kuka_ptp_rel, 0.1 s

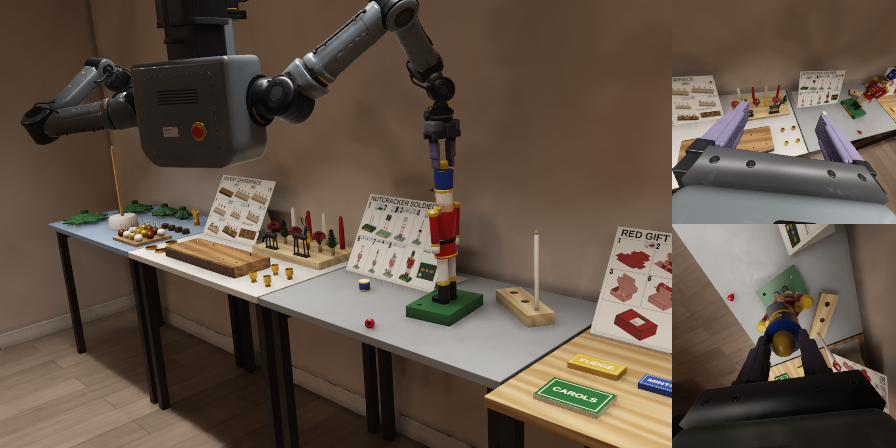R joints -21 133 -4 107 -48 30 -112, 418 -503 1232, 0 0 -100, 84 -54 0, 40. L joints 112 115 -79 121 -61 34 -101, 385 452 1428, 69 -55 -48, -62 -78 0, 94. Torso joints 610. Base. Camera -1369 -1187 1532, 84 49 -23, 49 -87 -7

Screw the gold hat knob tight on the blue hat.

R: GRIP(3.8)
